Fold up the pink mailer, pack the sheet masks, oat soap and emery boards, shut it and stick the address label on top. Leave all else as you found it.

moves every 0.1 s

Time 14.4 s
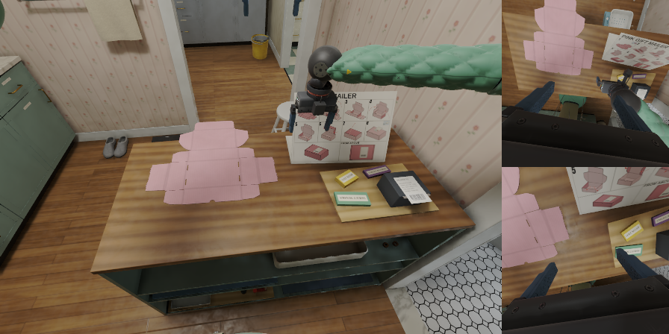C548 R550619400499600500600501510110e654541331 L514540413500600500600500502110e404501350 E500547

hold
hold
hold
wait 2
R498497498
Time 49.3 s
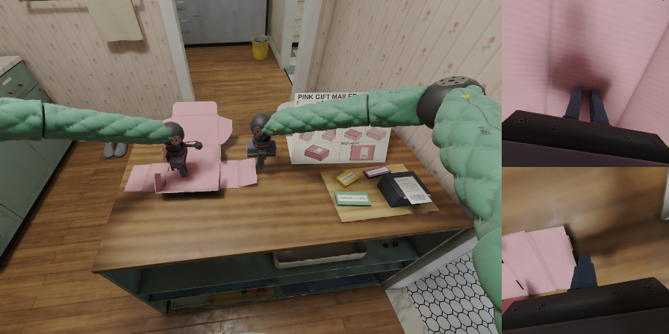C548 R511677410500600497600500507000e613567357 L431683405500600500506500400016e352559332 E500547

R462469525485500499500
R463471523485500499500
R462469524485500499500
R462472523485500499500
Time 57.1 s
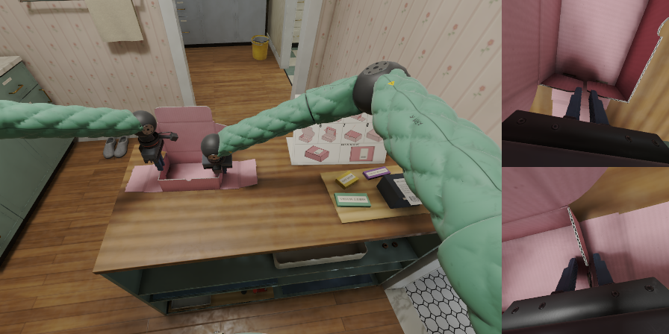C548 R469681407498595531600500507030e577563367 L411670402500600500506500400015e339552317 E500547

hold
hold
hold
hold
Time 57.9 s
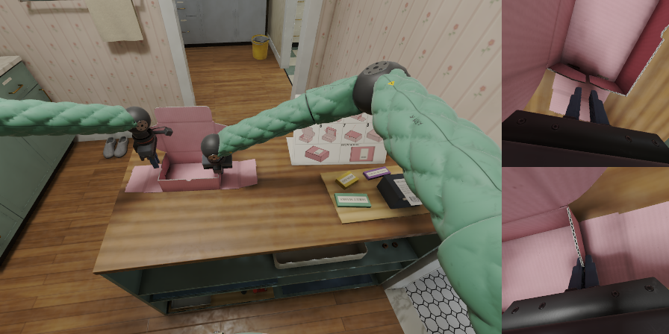C548 R469681407498595531600500507003e577563366 L408666401500600500520500402016e337550314 E500547

L476492496500464500484e493502491
L476503496500462500500e496507495
L477504498500462500500e496508496
L476505498500461500500e497507497
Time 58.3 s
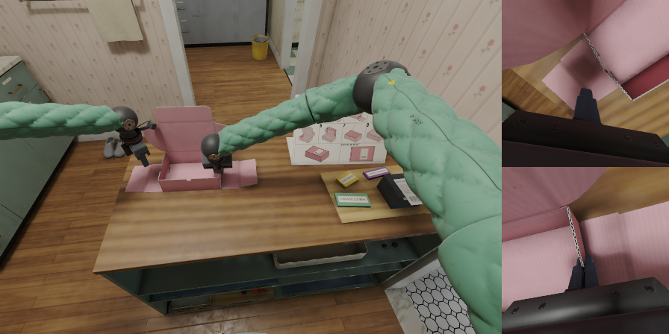C548 R469681407498595531600500507003e577563366 L398665401500600500566500425000e333550308 E500547

L476506497500461500500e498508497
L476506498500461500500e498508497
L475507498500461500500e498507497
L470511497500463501500
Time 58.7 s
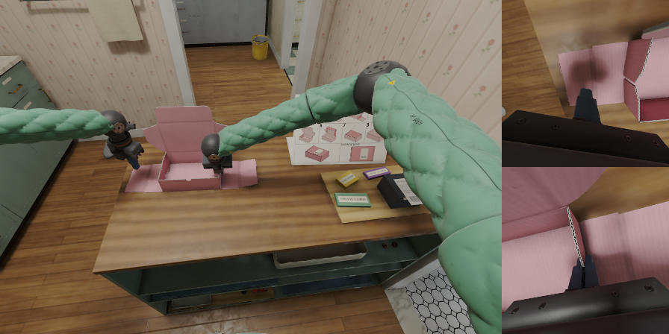C548 R470681407498595531600500507003e578563366 L386669400500600500598500478000e330551304 E500547

L465516497500466501500
L463523496500477500500
L466527496500489500500
L478526497e506515509
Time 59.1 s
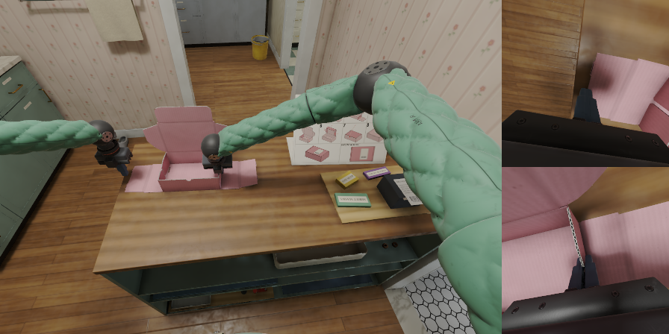C548 R470681407498595531600500507003e578563367 L371679399500600499600500506000e328556300 E500547

L491521499e509510513
L499510500
hold
L501499498
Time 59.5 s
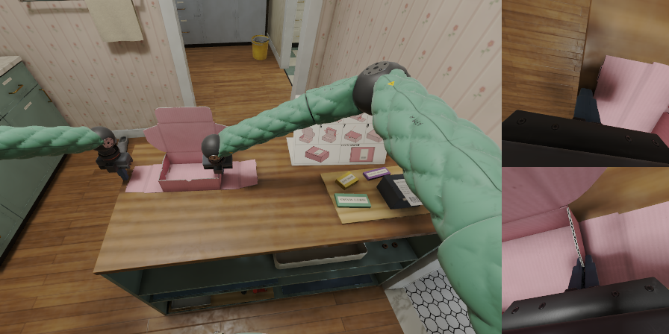C548 R470682407498595531600500507003e578563366 L370685399500600500600500506000e328558301 E500547

hold
hold
hold
L503501499e504511507
L505504499e505513507
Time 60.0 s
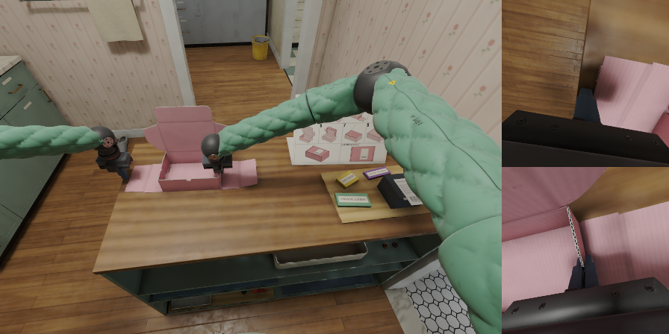C548 R470680407498595531600500507003e578562367 L371684399500600500600500506000e328557301 E500547

L506503499e506510508
L501499500500500500510
L501503500500500500505
hold
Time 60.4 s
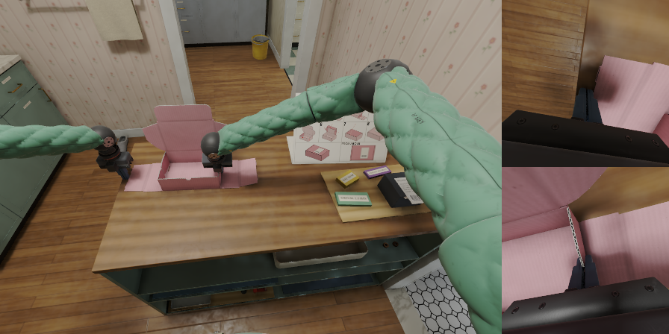C548 R470680407498595531600500507003e578562367 L371684399500600500600500506009e328558301 E500547

hold
hold
L499493498500500500540
L498489497500499500540
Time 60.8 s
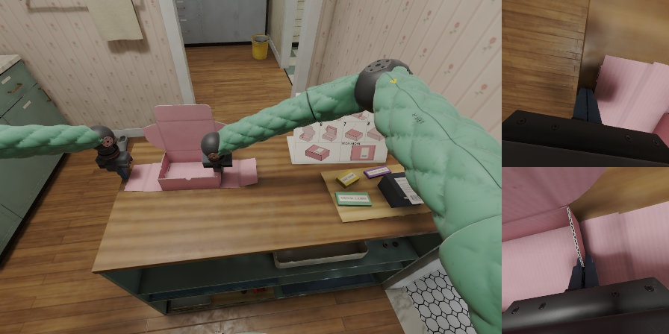C548 R470680407498595531600500507003e578562366 L370683399500600500600500506000e328558301 E500547

R504498499 L501490498500499500540
R508498499 L507495499500500500540
R517499499 L516497500500500500540
R524499499 L524498499500500500522
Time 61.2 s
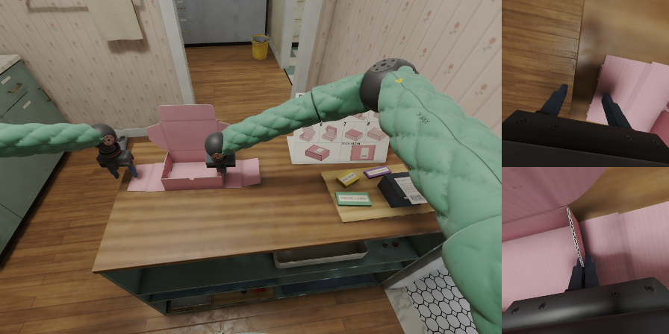C548 R473680407498595531600500507003e581562366 L373681399500600500600500507064e328557301 E500547

R532498498 L532498499
R535499499 L535498498e514503521
R534499498 L534498498e515502522
R530499498 L529498499
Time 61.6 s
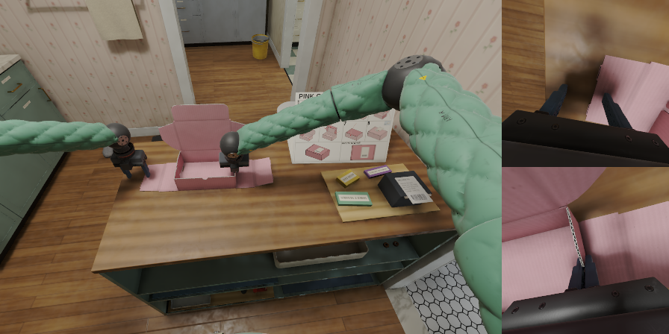C548 R487679407498595531600500507003e592559364 L387681399500600500600500506066e331556306 E500547

R521498498 L519498499
R512499499 L512500499
L507501499
L505502499
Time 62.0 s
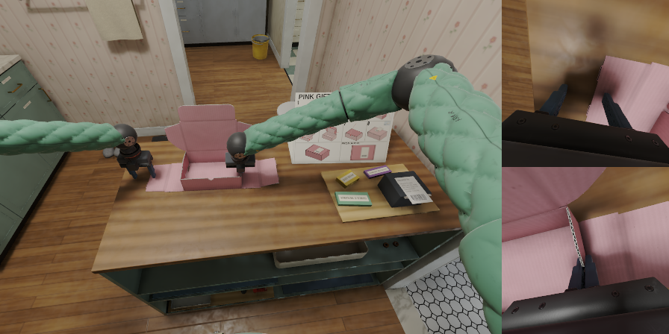C548 R491679407498595531600500507003e597559363 L391682399500600500600500506066e333557309 E500547

hold
L502499499
hold
hold
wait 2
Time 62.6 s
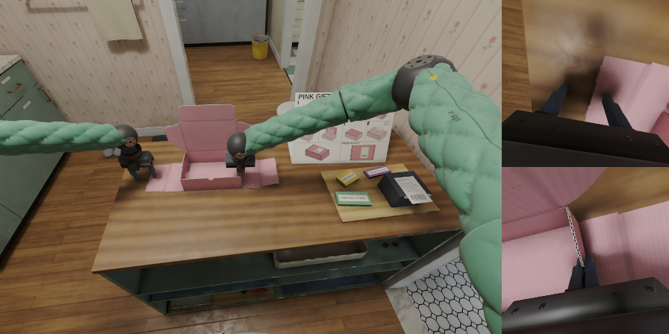C548 R491679407498595531600500507003e597559363 L392682399500600500600500506066e333557309 E500547

L501501499
L503504498
L505503498
L506502499
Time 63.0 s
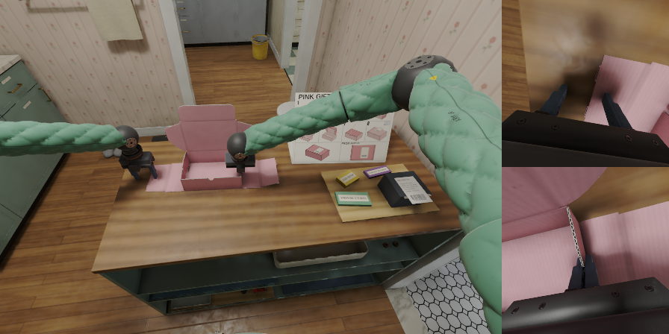C548 R491679407498595531600500507003e597559364 L392683399500600500600500507065e333558309 E500547

L505500499
L504498499
L503493499
L503488499
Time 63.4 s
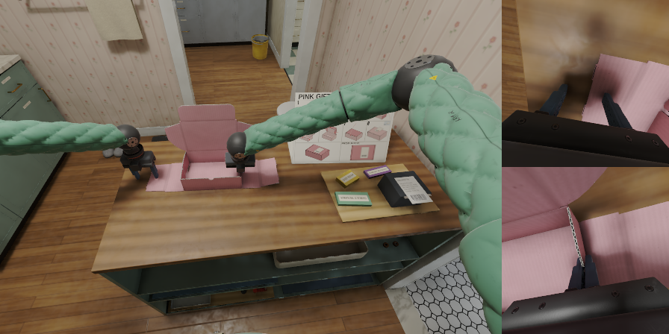C548 R491679407498595531600500507003e597559363 L394681399500600500600500506066e334558310 E500547

L503483499e504495506
L505479498
L509476500
L512477499
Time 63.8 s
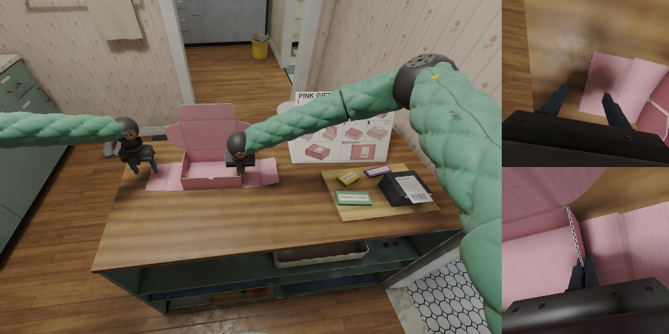C548 R491678407498595531600500507003e597558363 L396673399500600500600500506066e333553309 E500547

L515479500
L517481500
L520485500
L521491500e513498517
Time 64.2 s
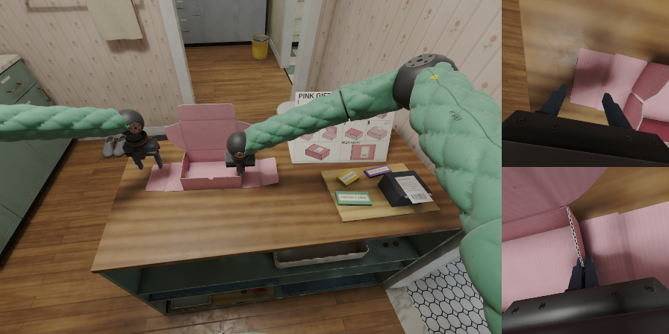C548 R491678407498595531600500507003e597558363 L402667399500600500600500507066e334551310 E500547

L521499501
L520504501500500500464
L510510499
L500510499
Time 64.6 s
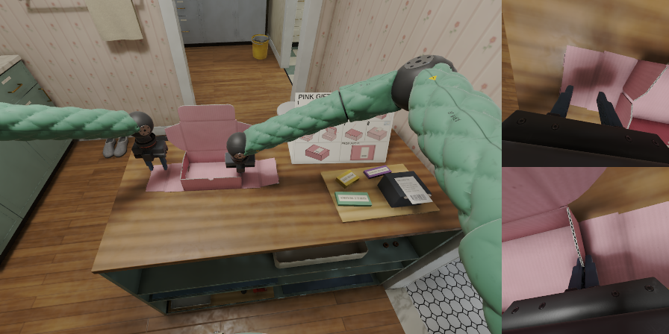C548 R491679407498595531600500507003e596559363 L409670400500600500600500506034e337552315 E500547

L490507498501500500521
L486503497
L490499498
hold
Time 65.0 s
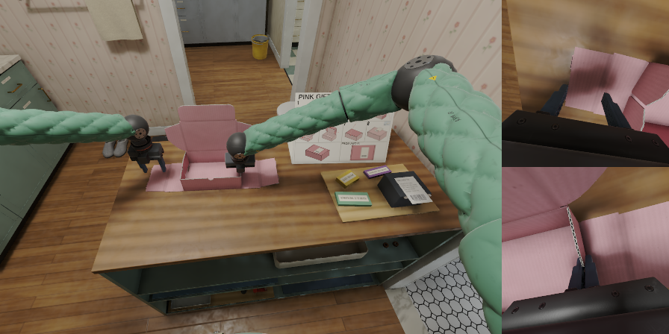C548 R491679407498595531600500507003e597559363 L405672399500600500600500506063e336554312 E500547

L501498499
hold
hold
hold
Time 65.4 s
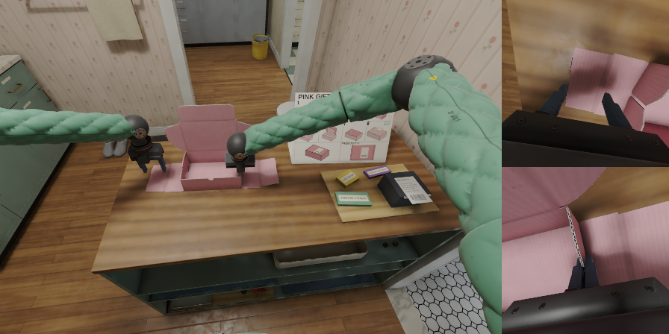C548 R491679407498595531600500507003e597559363 L405672399500600500600500506066e335554312 E500547

L493501498500500500460
L485504498500500500460e501504501
L480505498500500500460e500503500
L481505498500500501460
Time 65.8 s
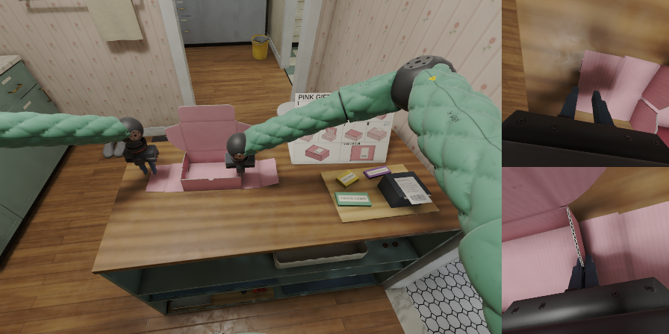C548 R491679407498595531600500507003e596559363 L398674399500600500600500506026e334554311 E500547

L482507498500500501474
L484507498
L488510498
L492512498
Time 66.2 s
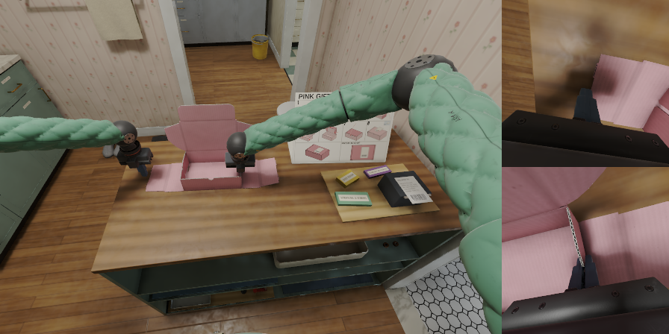C548 R491679407498595531600500507003e597559363 L392678399500600500600500506000e332555308 E500547

L497511499
L500507499
L501503499
hold
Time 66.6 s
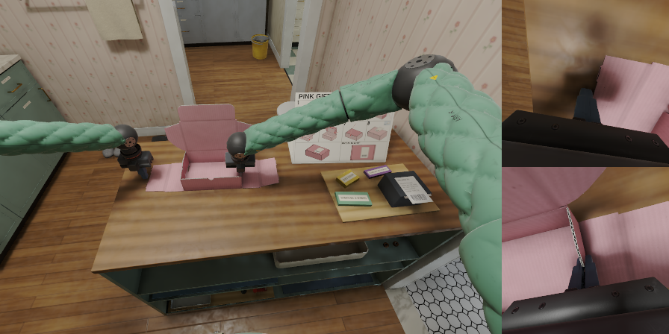C548 R491679407498595531600500507003e597559363 L392682399500600500600500506000e333557309 E500547

hold
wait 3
L502498499
hold
hold
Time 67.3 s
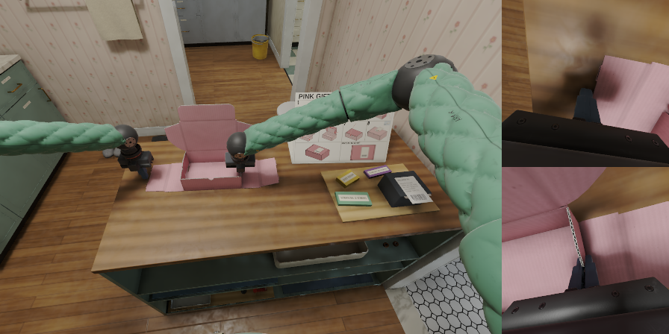C548 R491679407498595531600500507003e597559363 L392682399500600500600500506000e333557309 E500547

hold
L502501499500499500500
L504503499
L506503499
L506500500
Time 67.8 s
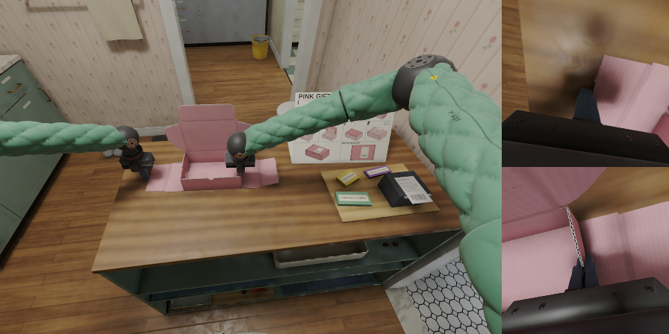C548 R491679407498595531600500507003e597559363 L393683399500600500600500507000e334558310 E500547

L505497500500500499500
L503494499
L502491499
L503487499e505497507
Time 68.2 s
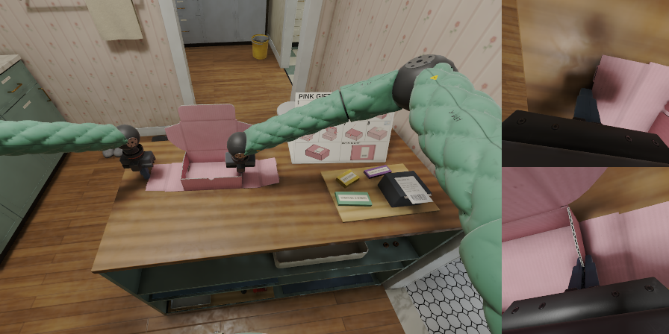C548 R491679407498595531600500507003e597559363 L394682399500600500600500507000e333558309 E500547

L505483499
L507479499
L510477499500500500500
L513477500
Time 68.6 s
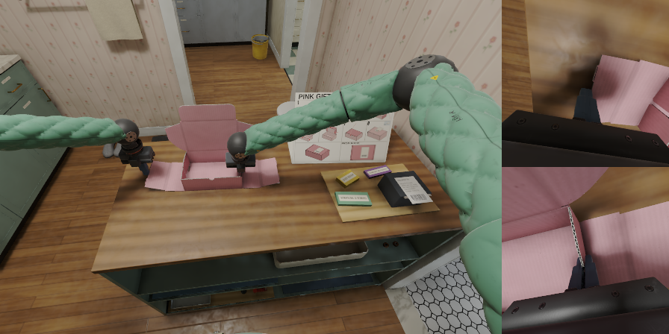C548 R491679407498595531600500507003e597559363 L395676399500600500600500507000e333554309 E500547

L517478500
L520480500
L522485500e511496515
L522491500
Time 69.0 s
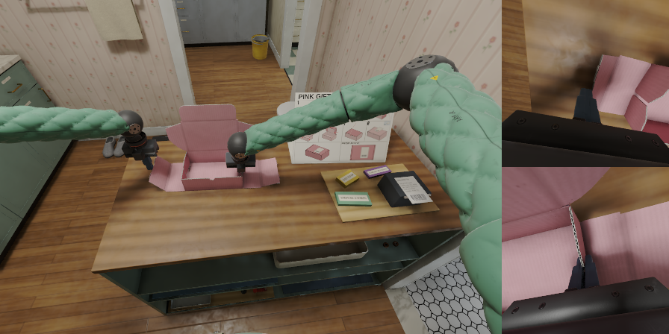C548 R491679407497595531600500507003e597559363 L402667399500600500600500507000e334551311 E500547

L522499501
L521507500500500500530
L512512499
L501511499500500500540
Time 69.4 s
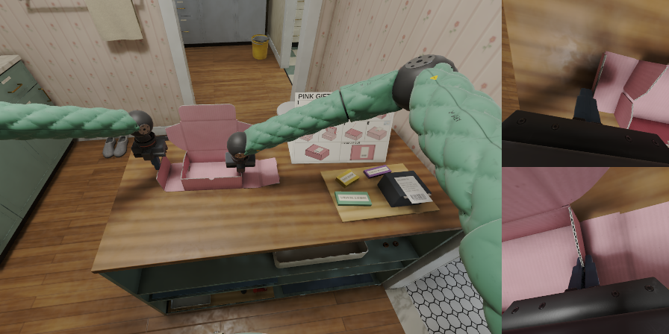C548 R491679407497595531600500507003e597559363 L409669400500600500600500507000e337552315 E500547

L491508498500500500540
L487503498500500500540
L490500498500500500527
hold
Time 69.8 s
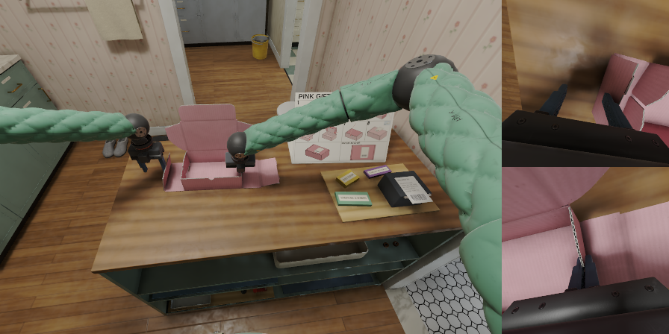C548 R491679407498595531600500507003e597559363 L405672400500600499600500507066e336554313 E500547

hold
hold
hold
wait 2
L507492500e507497509
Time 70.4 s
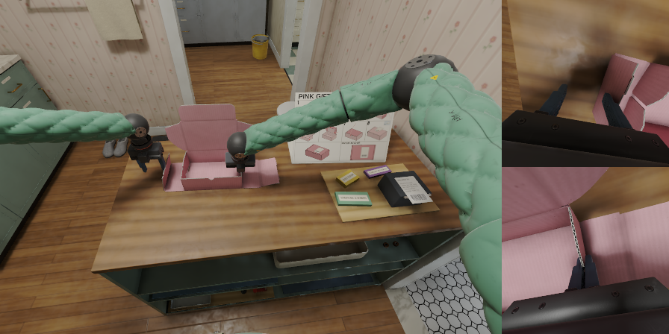C548 R491679407498595531600500507003e597559363 L405672400500600499600500507066e336554313 E500547

L514485500
L521480501
L524480501
L527482501
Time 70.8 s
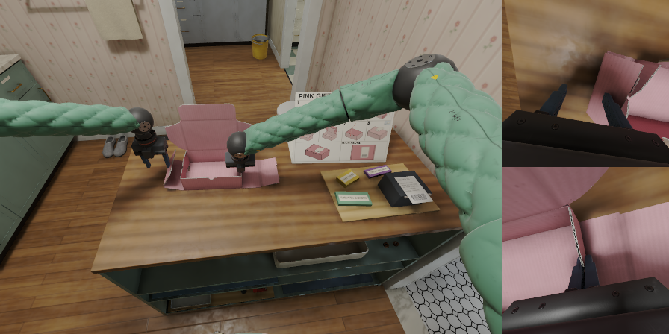C548 R491679407498595531600500507003e597558363 L411665400500600499600500507066e338550315 E500547

R501499499 L530486500
L533491500e518501521
L534496501e521502523
L533501501e521505523
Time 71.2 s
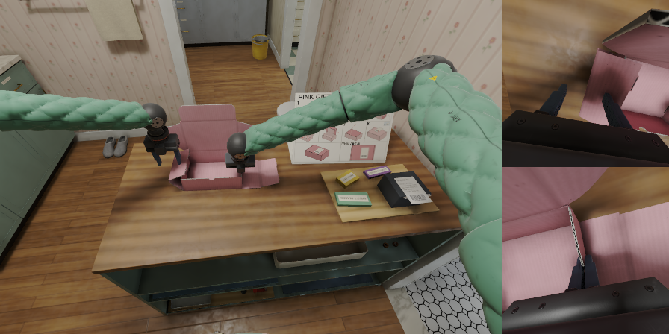C548 R491680407498595531600500507003e597559363 L423663401500600499600500507066e343550321 E500547

L529506500501501500500e520507521
L522508500507501500500
L518508500514500501488
L513510499518500501500
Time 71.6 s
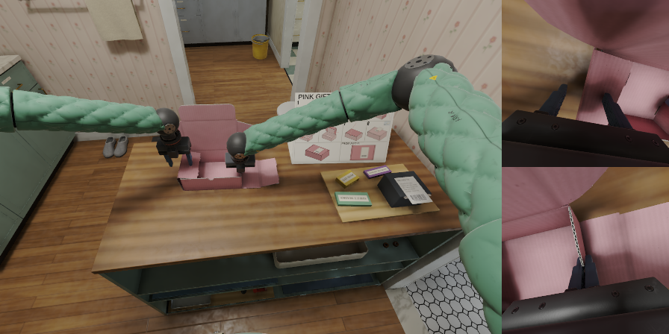C548 R491679407498595531600500507003e596559363 L433666402499600509600500507066e346551325 E500547

L510509499518500501500
L505506499511500501500
hold
R501499499 L501499499501500500500
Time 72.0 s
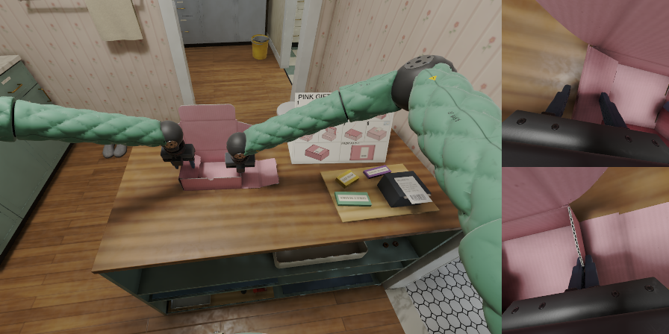C548 R491679407498595531600500507003e596559364 L436668402499597525600500507054e346553325 E500547

hold
hold
hold
L502505499507500501486e505504505
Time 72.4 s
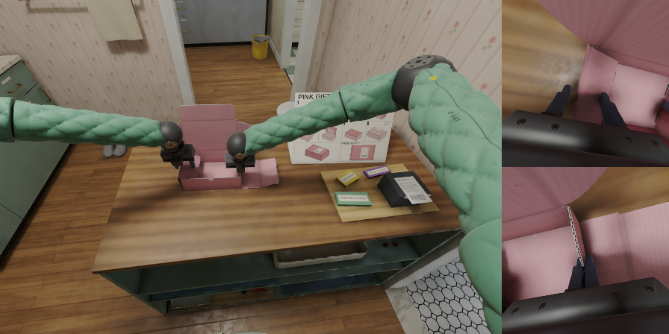C548 R491679407498595531600500507003e596559363 L436668402499597525600499507054e345553324 E500547

L504510499514500501477e504513503
L503512499516500502500
L500511499514500501500
L500512501511500501500
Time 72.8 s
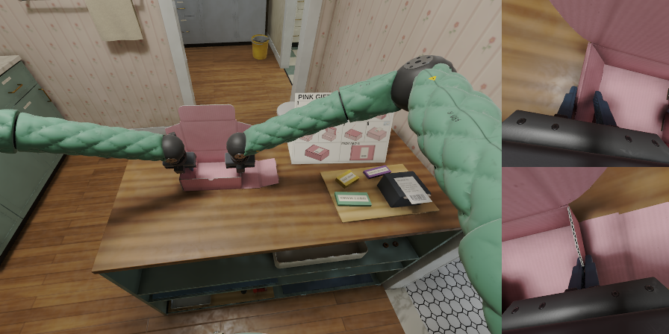C548 R491679407498595531600500507003e596559363 L436673402497590543600499507031e344558323 E500547

L500514504508500501497
L500513505
L500511504501500500492
L498506503500500500493
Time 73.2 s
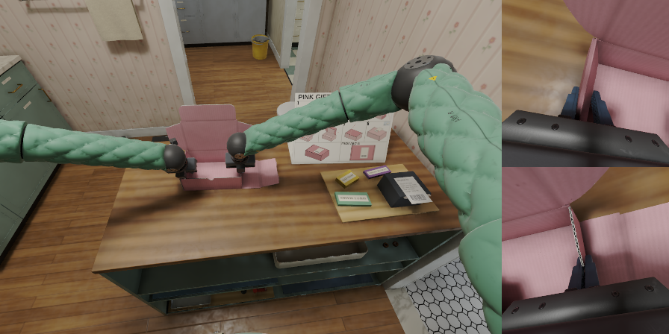C548 R491679407498595531600500507003e596559364 L436677404497587549600500507025e344563323 E500547

L497503501500500500490e505502505
L496502500e504502504
L495501499e502502502
Le502502502
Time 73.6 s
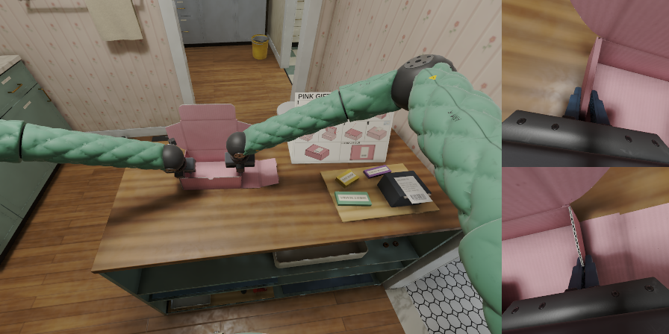C548 R491679407498595531600500506003e596559364 L435678404497587549600499506016e344563322 E500547

hold
hold
L499499499500500501492
L500499499500500501492
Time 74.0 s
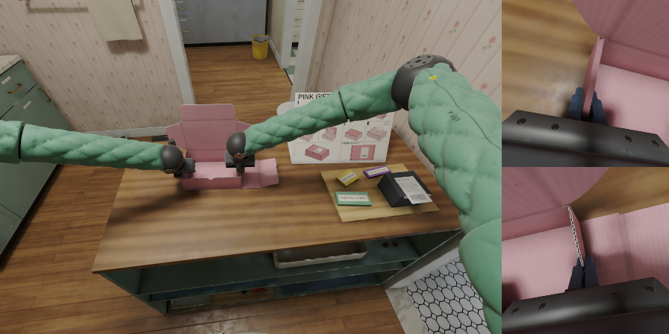C548 R491679407498595531600500506003e596559363 L434678404497587549600499506012e344563322 E500547

L501498500501500501494
L501498500501499500495
L501498500500499500495
L501498499500499500495
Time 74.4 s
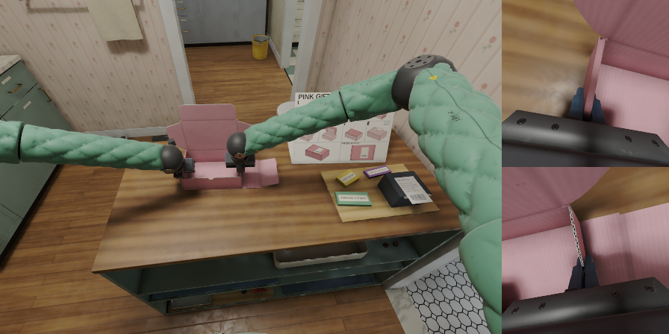C548 R491679407498595531600500507003e596559363 L434679404498587549600499506009e344563322 E500547

hold
L501498499
hold
L501498500501499500500
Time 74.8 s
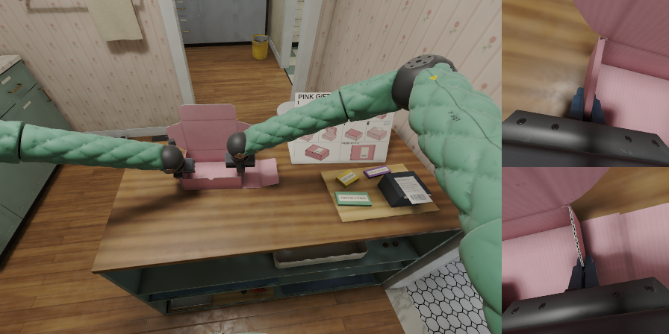C548 R491679407498595531600500507003e596559363 L434679404497587549600500506008e344563322 E500547

hold
hold
L501502499501499500507
L501506499
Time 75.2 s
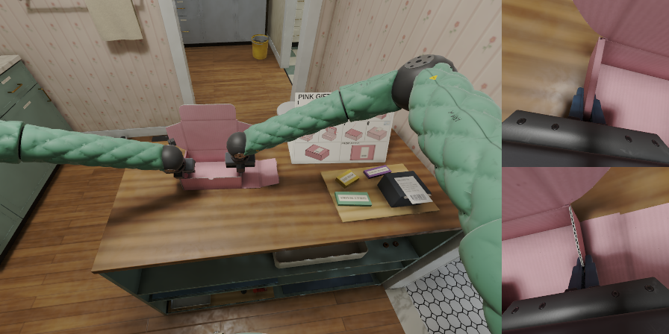C548 R491679407498595531600500507003e596559363 L434679404497587549600500506009e344563322 E500547

L501510499
L501513499500499500507
L500515499
L500516499e509509508
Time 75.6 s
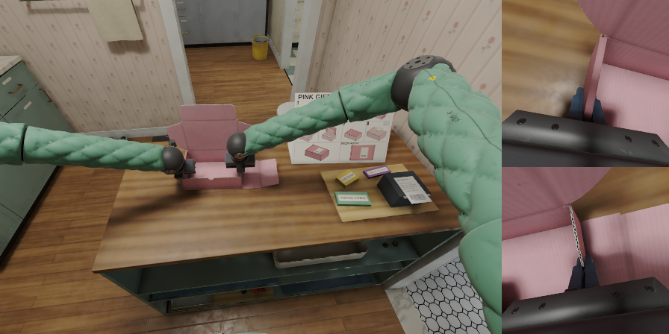C548 R491679407498595531600500506003e596559364 L434680405498587549600499506010e344564323 E500547

L500515499501499500507e509509508
L500513500502500501510e507510506
L498512500502500505509
L495511500503500508500
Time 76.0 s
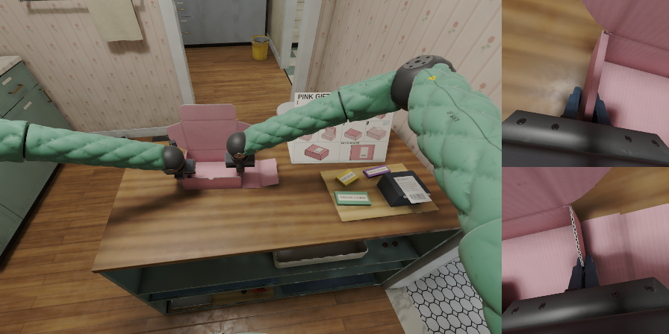C548 R491679407498595531600500506003e596559365 L434681405496588547600501506020e345563325 E500547

L496510501503500507500
hold
hold
hold
hold
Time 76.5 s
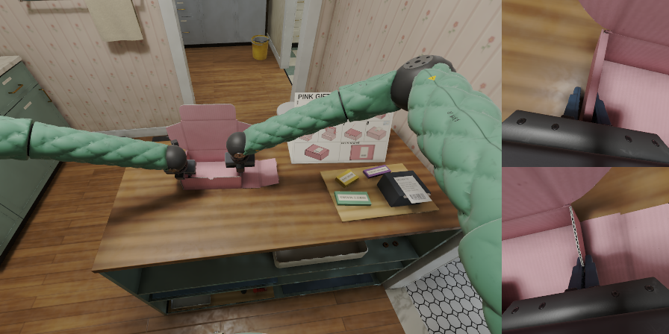C548 R491679408498595531600500507003e596559365 L433681405492588546600506506019e346562326 E500547

R500499499500500500527 L502503501504499497500
L504497501505499493500
L503496501
R501496498
